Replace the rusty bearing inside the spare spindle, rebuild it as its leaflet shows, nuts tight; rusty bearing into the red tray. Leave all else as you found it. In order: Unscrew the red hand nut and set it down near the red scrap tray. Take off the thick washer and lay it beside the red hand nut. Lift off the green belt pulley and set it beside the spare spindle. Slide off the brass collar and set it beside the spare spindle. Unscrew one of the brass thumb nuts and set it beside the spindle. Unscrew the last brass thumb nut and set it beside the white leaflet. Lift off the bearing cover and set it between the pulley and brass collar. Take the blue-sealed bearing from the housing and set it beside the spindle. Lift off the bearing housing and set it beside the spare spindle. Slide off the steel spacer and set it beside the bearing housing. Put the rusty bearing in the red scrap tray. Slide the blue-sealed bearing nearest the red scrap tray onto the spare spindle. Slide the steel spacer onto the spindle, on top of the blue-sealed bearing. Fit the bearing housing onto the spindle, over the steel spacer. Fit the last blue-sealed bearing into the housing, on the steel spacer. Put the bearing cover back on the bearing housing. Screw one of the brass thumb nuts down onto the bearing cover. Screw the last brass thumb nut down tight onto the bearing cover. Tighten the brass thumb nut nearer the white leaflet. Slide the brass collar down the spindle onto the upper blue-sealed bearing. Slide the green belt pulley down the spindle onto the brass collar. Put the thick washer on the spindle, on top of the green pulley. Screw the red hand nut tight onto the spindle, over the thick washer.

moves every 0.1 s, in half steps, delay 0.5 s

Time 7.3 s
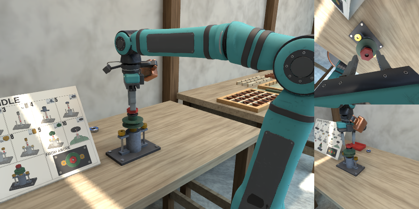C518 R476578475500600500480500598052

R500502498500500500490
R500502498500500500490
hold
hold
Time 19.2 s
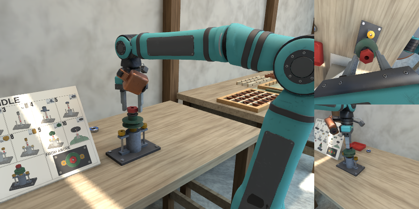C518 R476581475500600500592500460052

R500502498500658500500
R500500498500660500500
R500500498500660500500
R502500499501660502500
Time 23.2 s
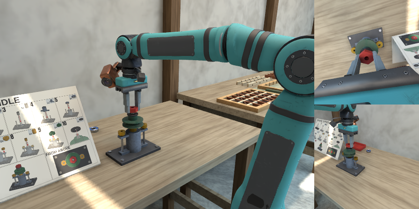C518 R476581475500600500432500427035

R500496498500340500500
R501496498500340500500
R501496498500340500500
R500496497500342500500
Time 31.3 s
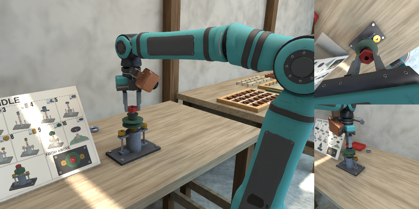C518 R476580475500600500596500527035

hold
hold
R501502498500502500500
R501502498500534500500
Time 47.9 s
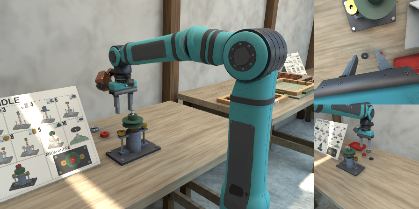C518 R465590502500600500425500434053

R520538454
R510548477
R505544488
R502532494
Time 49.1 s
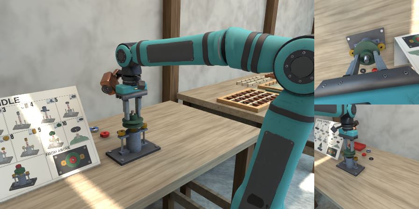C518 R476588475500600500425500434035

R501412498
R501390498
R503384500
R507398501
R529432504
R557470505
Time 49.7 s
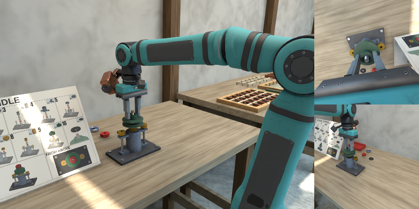C518 R476586475500600500425500434036

R596514509
R627548513
R644578515
R648596516
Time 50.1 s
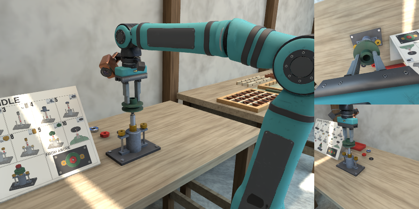C518 R477570475500600500425500434036

R644610515
R637618514
R620622512
R603622511
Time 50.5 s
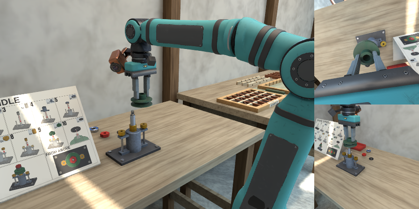C518 R487569476500600500425500434036

R577618507
R555612504
R533600502
R517586502
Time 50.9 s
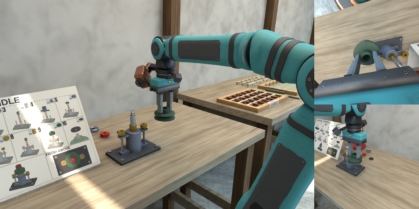C518 R509585479500600500425500434036

R507568501
R501552498
R501530498
hold
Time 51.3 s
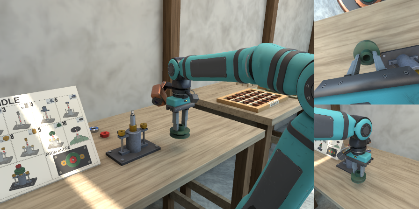C518 R522603480500600500425500434036

hold
hold
hold
R500504500500500500517
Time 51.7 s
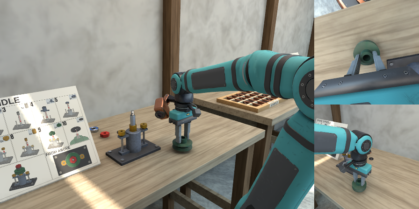C518 R525615481500600500425500434036

hold
hold
hold
hold
hold
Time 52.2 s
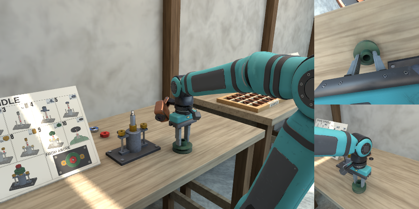C518 R525617481500600500425500434036

R500474497
R498444499
R489400498502500501500
R476368497502500501490
R453350493
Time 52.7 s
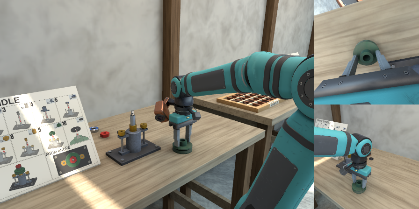C518 R525618481500600500425500434053

R427346488
R400358485
R375374484
R355398482
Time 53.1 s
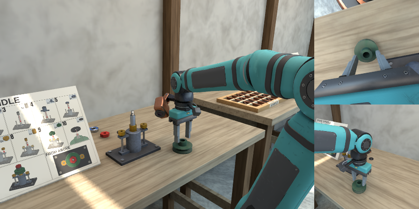C518 R524611481500600500425500434053

R342420478
R339454478
R347484478
R377520484
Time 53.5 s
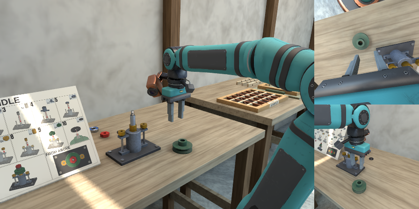C518 R515589479500600501425501434043

R414550488
R451578491
R477598496499500501500
R491602498
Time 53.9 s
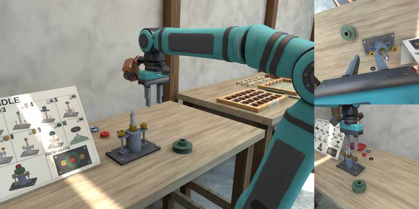C518 R493575477500600501425501434043

R499596499
R500580497
R501562499
R501540499
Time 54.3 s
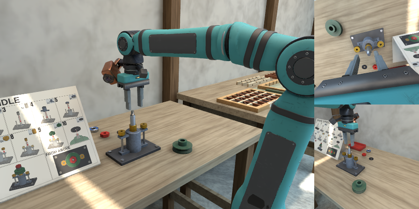C518 R477579475500600501425501434043

R501522499500500500460
R501508499500500500460
R501502499500500500470
hold
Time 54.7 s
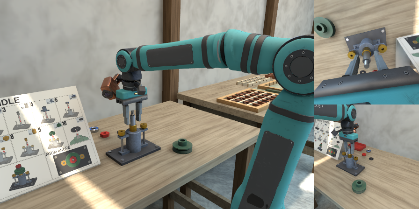C518 R476594475500600500425500434043

hold
hold
R501480499
R501454499
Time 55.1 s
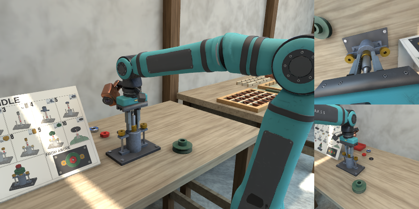C518 R476598475500600500425500434027

R500422500
R500400500
R500390500
R500388497
R501396493
R502414483
R505444461
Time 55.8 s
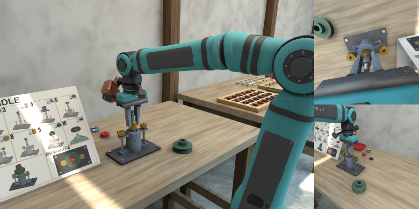C518 R476594475500600500425500434027

R506480436
R509522406
R509558385500502500500
R510590375500516500500
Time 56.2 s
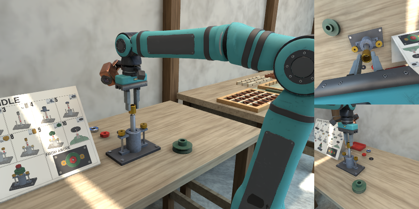C518 R476577475500600500425500434027

R511608376499536501500
R510620387499568502500
R510622401499598502500
R508622416499618502500
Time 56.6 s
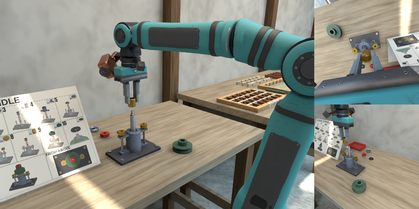C518 R477571467500600500425500434027

R505620431499624502500
R504612445500616500500
R504604458500600500500
R503592472500580500500
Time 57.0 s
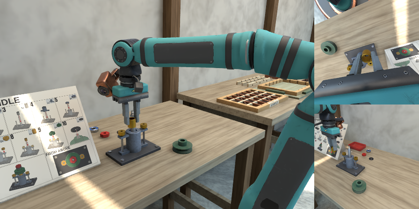C518 R478585449500600501417501445027

R503580481500558500500
R503564489500540500500
R502550493500524500500
R501534497
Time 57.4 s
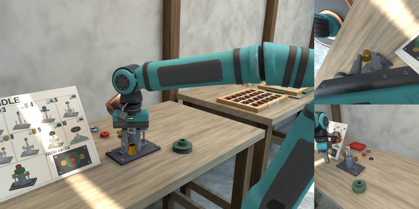C518 R479604438500600500400500503027

hold
hold
hold
R500504500500500500516
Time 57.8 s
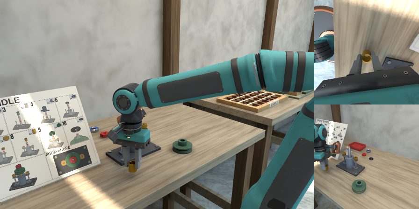C518 R479617434500600500408500539027

hold
hold
hold
hold
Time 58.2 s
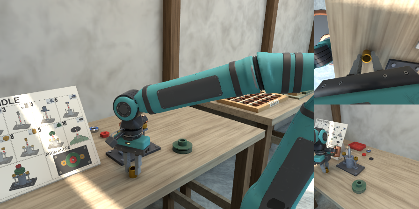C518 R479620434500600500410500544027

hold
R499476498
R500446500500506500500
R502402508500532500500
R505370520500566500494
R507354544500602500500
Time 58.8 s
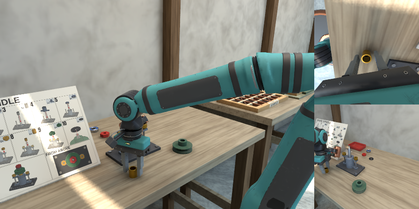C518 R479621434500600500410500544043

R510354567500630500500
R514368596500644500500
R517386621501642498500
R522412644501616498500
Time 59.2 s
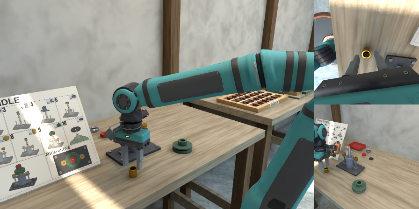C518 R479612434500600500413500550043

R524440658501584498500
R525476661500548498500
R522508653
R520542630
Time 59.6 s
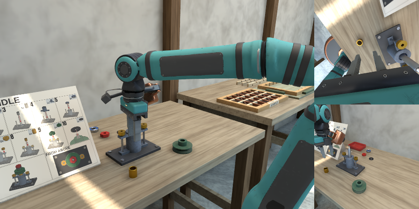C518 R481591444499600500460500592037

R515566601
R512580565
R508584538
R505576516
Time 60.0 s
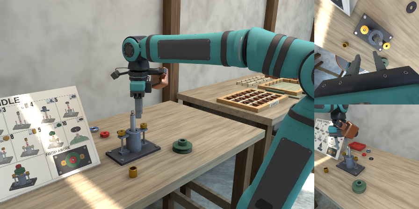C518 R484581467499600499504501600037

R502562506
R502540500
hold
hold
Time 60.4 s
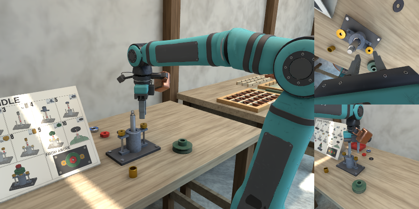C518 R486590482500600499506501600037

R500504500500500500463
R500502500
hold
hold
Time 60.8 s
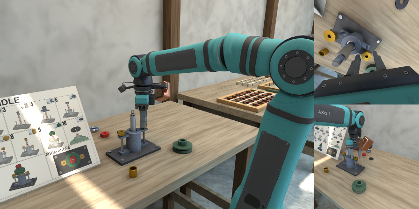C518 R486599483500600500506500600037

hold
hold
R500502498500454500500
R500502498500408500500
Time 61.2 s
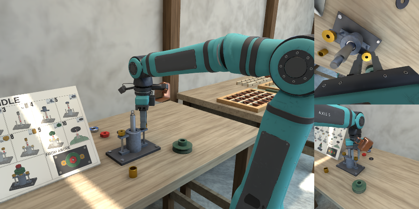C518 R486600483500600500506500600026

R500502498500368500500
R500502498500350500500
R501500498500344500500
R501500498500340500500
R501500498500340500500
R500500500500340500500
R500500500500340500500
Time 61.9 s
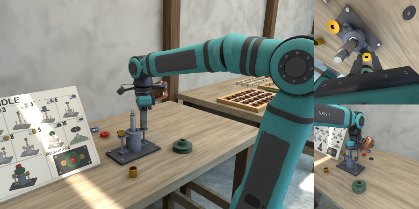C518 R486600483500600500472500596026

R499498498500340500500
R500498498500340500500
R500498498500342500500
R501498498500342500500
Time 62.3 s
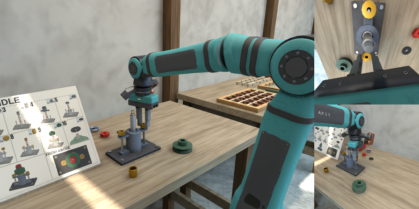C518 R486600483500600500411500545026

R501496498500342500500
R500496497500340500500
R501496497500340500500
R499496498499340498500
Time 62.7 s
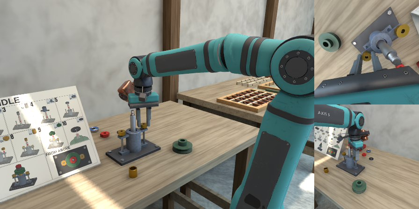C518 R486600483500600501407500464026

R500496498500340500500
R500496498500340500500
R500496498500340500500
R501496498500342500500
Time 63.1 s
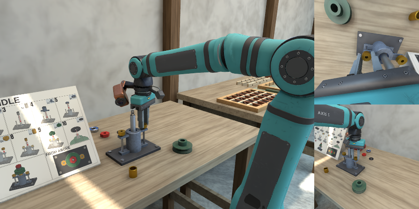C518 R486600483500600500463500407026

R501496498500342500500
R502496499500342500500
R502496499500348500500
R501496498500386500500
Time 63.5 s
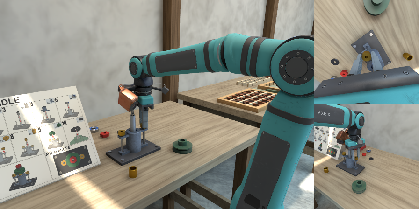C518 R486600483500600500544500410026

hold
R500496498500470500500
hold
hold
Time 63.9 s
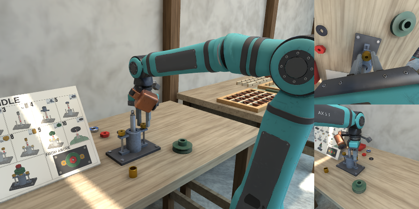C518 R486599483500600500596500472026

hold
R500496498500500500511
hold
hold
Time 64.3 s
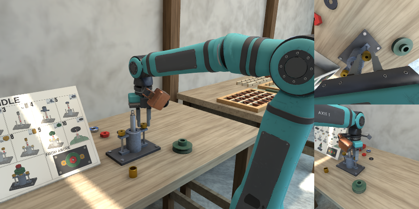C518 R486599483500600500598500520026

hold
R500502500500508500500
R502502500500546500500
R502502498500592500500
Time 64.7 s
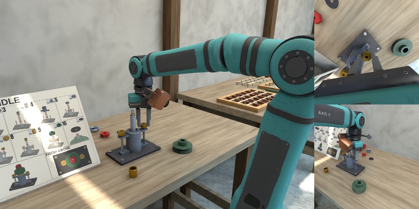C518 R486599483500600500598500522030

R502502498500630500500
R500502498500648500500
R500502498500656500500
R500500500500658500500
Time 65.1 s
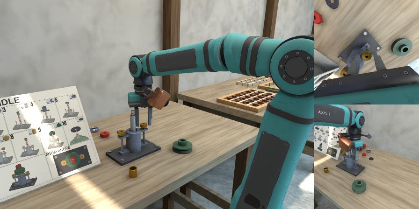C518 R486599483500600500598500520037

R502500499500658500500
R501500499500658500500
R501502498500658500500
R501502498500660500500
